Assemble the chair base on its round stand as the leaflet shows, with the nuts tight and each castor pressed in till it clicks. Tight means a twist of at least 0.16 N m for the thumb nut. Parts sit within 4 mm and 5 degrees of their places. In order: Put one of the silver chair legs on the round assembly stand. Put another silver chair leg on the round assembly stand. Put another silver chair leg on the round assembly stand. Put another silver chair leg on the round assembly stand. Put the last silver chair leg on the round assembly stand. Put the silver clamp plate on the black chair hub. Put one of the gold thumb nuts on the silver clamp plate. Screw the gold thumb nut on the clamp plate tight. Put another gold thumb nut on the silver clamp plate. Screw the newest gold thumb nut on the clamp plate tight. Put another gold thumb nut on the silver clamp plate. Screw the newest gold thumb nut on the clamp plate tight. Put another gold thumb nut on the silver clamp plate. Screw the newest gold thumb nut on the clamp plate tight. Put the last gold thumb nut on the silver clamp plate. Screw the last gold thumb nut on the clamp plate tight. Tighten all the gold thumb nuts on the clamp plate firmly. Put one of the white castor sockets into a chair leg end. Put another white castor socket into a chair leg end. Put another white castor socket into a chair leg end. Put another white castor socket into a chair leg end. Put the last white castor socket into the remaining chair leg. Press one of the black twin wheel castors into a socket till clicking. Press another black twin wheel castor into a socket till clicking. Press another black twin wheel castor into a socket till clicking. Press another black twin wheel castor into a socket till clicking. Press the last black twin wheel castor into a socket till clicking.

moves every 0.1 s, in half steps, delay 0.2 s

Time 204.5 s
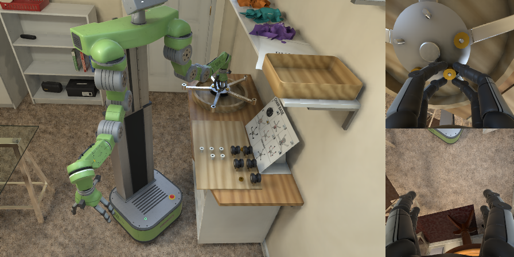C540 R414746404500600500598500479126t518426647i518574647m482574647r482426647e421702478 L571770685500600500575500434010t518513647i518487647m482486647r482513647e526704622

L497498500500386500500
L499498499500386500500r500499499
L499498499500386500500
L497500497500386500500
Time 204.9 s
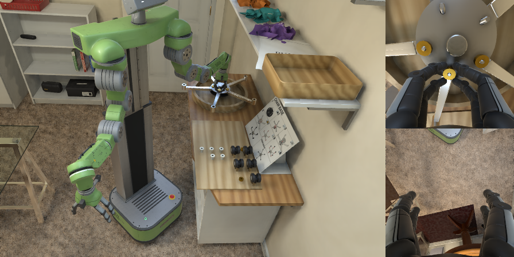C540 R415746404500600500598500479126t518426647i518574647m482574647r482426647e421702478 L571770685500600500599500514009t518512647i518488647m482487647r482513647e526705622

L499498499500386500500
L499500499500386500500
L499498501500386500500
L497500500499386501500
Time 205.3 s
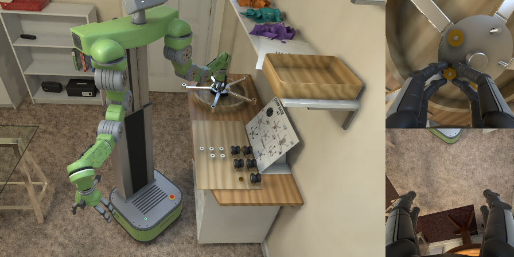C540 R415746404500600500598500479126t518426647i518574647m482574647r482426647e421702478 L571770685500600500554500584008t518512647i518488647m482487647r482512646e525706622

L499498499500386500500
L499498499500386500500
L499498499500386500500
L497498500500386500500
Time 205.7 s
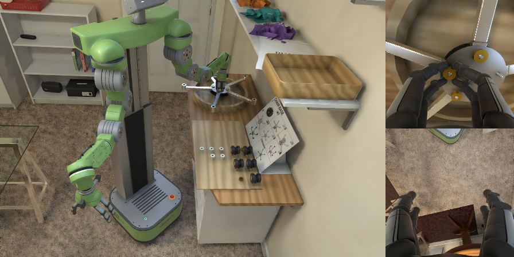C540 R415746404500600500598500479126t518426647i518574647m482574647r482426647e421702478 L571770685500600500471500596008t518512647i518488647m482487647r482512646e525707622

L497498500500386500500
L497498500500386500500
L500498500500386500500
L500498500500386500500
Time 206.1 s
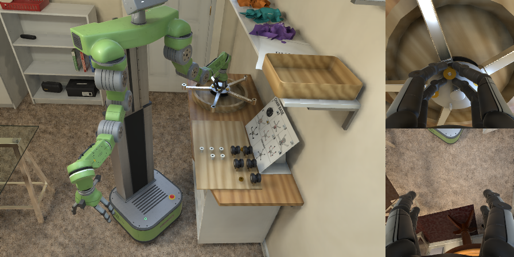C540 R415746404500600500598500479126t518426647i518574647m482574647r482426647e421702478 L571770685500600500408500540008t518512647i518488647m482487647r482512646e525708622

L499498499500386500500
L499498499500386500500
L499500499500384500500
L499498499500386500500
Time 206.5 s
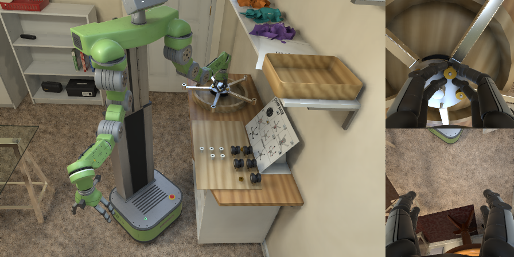C540 R415746404500600500598500479126t518426647i518574647m482574647r482426647e421702478 L571770685500600500410500456008t518512647i518488647m482487647r482512646e526708622

L497498500500394500500
L497498500501434499500
L499498499501476499500
hold
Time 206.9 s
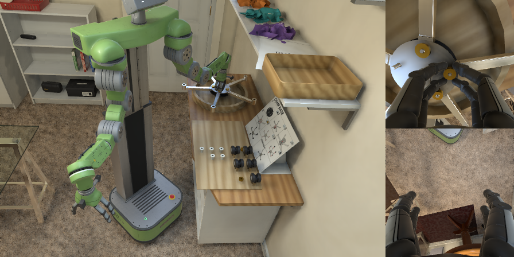C540 R415746404500600500598500479126t518426647i518574647m482574647r482426647e421702478 L571770685500600500469499405008t518512647i518488647m482487647r482512646e526708622

hold
hold
hold
L497502500500492500500t500495500i500505500m500506499r500495500
L497506500500486500500
